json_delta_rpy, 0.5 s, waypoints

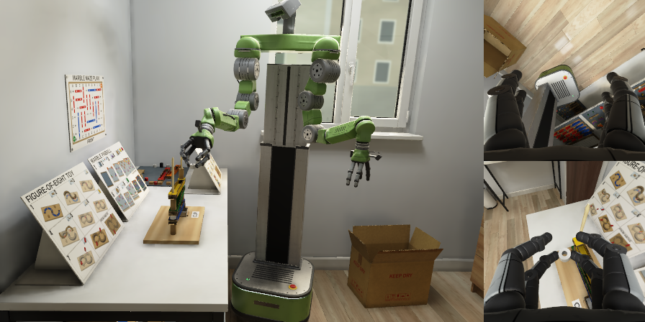R 707 -234 1051, 82 -1 -58, -1 -100 0, 36, tips 18 -26 147, 18 26 146, -18 16 149, -18 -16 149. L 246 397 920, 0 0 -100, 91 -41 0, 126, tips 18 74 147, 18 -74 147, -18 -74 147, -18 74 147. Base. Camera 1919 273 1350, -94 -25 -22, -26 96 4

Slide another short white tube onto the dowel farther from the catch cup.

{"right": {"position": {"x": 69.0, "y": -41.1, "z": 68.0}, "rotation": {"roll": 0.0, "pitch": 0.0, "yaw": -5.4}, "grip": 0.29, "thumb": {"thumb_x": 0.0, "thumb_y": 0.5, "thumb_z": -0.8}, "index": {"index_x": 0.0, "index_y": 0.6, "index_z": 0.3}, "middle": {"middle_x": 0.0, "middle_y": -12.2, "middle_z": -4.1}, "ring": {"ring_x": 0.0, "ring_y": 12.2, "ring_z": -4.2}}, "left": {"position": {"x": 0.1, "y": 0.0, "z": -0.1}}}
